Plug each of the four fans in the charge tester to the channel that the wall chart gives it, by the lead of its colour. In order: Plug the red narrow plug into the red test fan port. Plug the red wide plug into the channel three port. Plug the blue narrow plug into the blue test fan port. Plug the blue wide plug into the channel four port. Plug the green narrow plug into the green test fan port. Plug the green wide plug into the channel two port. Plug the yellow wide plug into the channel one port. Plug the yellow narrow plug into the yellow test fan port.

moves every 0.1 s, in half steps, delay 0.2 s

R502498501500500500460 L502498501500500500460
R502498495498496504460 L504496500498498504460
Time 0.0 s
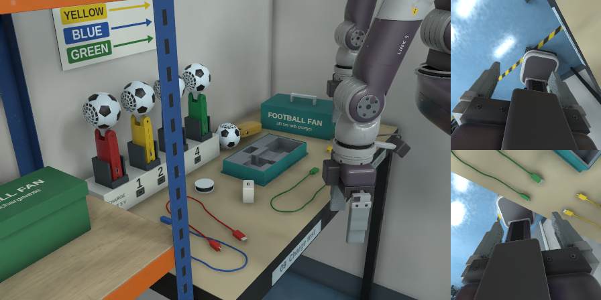C524 R573607507501600500497500600094e596483511 L550615412500600500496500600094e583496416

R501498483499492508460 L508492497499498508460
R503498469499486513478 L513488495498496514478
R504498453497478516500 L517484492498492523500
R504496443494474519500 L519480491497490527500
R506496439493472521500 L520480489496490529500
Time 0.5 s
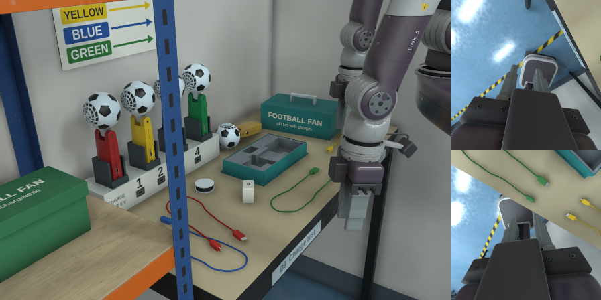C524 R573607502494600499489500599032e598483509 L552614411492600499493501600032e586494416

R505496436491470520500 L521478488497490531500
R505498432491470520500 L521478488496488533500
R507498431490470522500 L520478489495490531500
R507496431488470521500 L520478489497490527500
R506494433489470519500 L517482492496492523500
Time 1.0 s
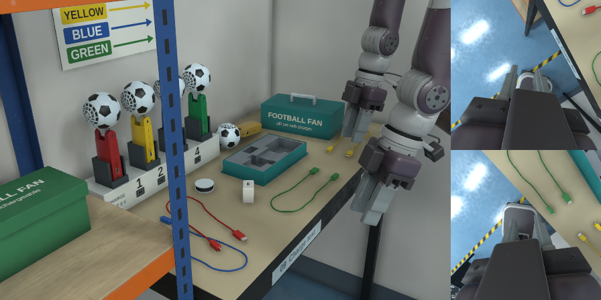C524 R574606485476596488461502592032e603483500 L557608408462592493483501598032e598488416

R506494433489472519500 L513488495497496516500
R507496437489472519500 L508492497499498508500
R507496442487474518500 L503496499
R504496451489478515500
R502496466493484510500
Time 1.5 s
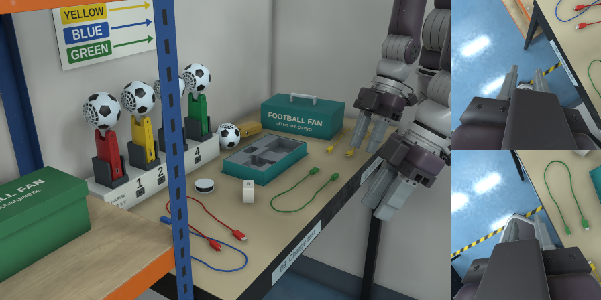C524 R575606470466590474440501580032e606485494 L560605406451587489479500598032e601487415

R502496481495490506500
hold
hold
R501498503500500500500
hold
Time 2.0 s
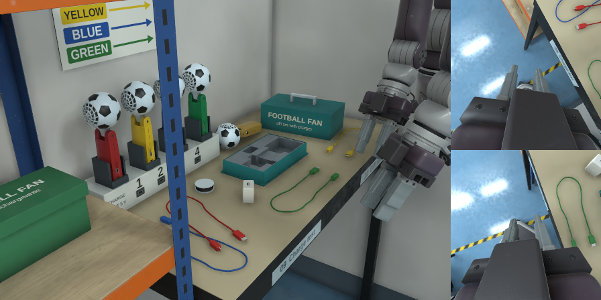C524 R575605463463586466433500574032e606487491 L560605406452587489479500598032e601487415

hold
R502500501 L504498502
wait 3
B504499499
B513498496
B526495491
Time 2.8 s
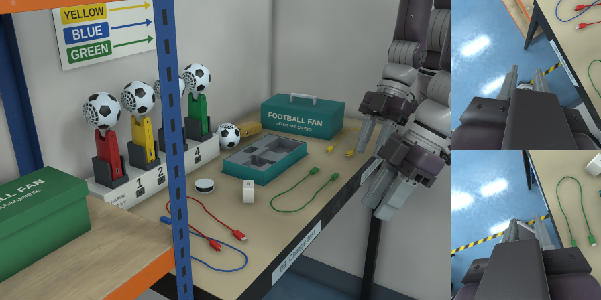C524 R575605463463586466433500574032e606487492 L560605406451587490479500598032e601487415

L492502503 B538493487
B549490484
B557489482
B562488480
B563488479
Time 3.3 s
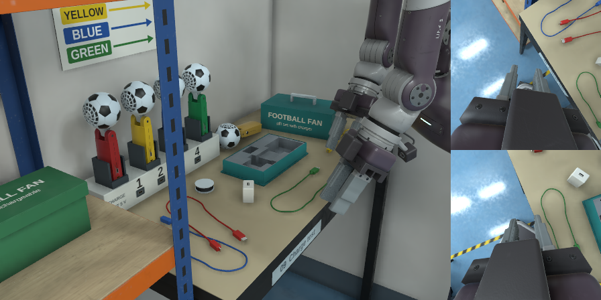C524 R553605470461586468436500577032e585487497 L535605414451587492484500599032e577487422

B562488479
L504498502499500502500 B557488481
B550490483
B541492486
B530495490
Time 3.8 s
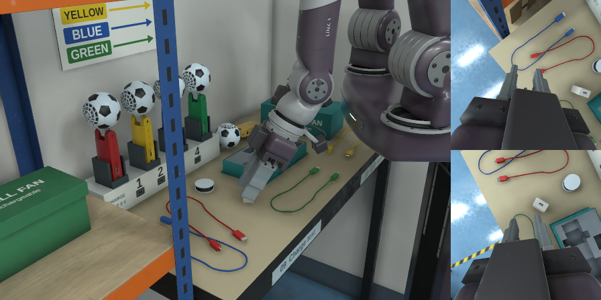C524 R522605483459587471442500581032e557487507 L500605429450587495491500600032e542487433

B516497495
hold
hold
hold
hold
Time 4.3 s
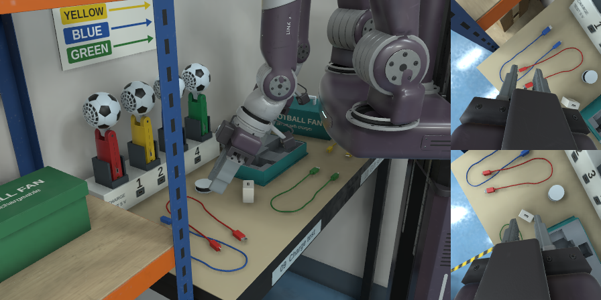C524 R515605487458586471443500582032e550486510 L492605432450586496492500600032e534487436

hold
hold
hold
hold
L502502501500488500500
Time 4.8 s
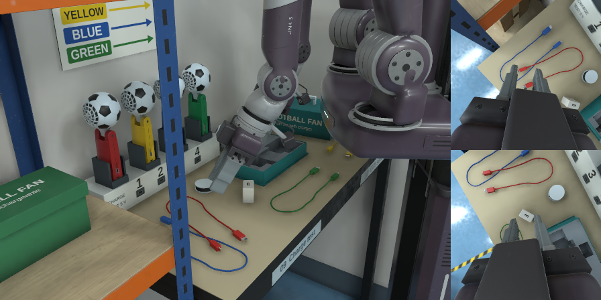C524 R514605487459586471444500583032e549487510 L491605433450587496492500600032e533487436

L497508503500474500500
L493516506500458500500
L490520507500446500500
L493522506498438499500
R500498500500498500500 L493524506497436501500
